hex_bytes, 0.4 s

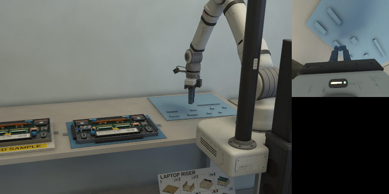R 231 534 1662, 0 100 0, 39 0 92, 15. Base. Camera 1430, 0 30 95, 100 -1 0

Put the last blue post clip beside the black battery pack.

9E83A68017F47FF5A6E9D800800800
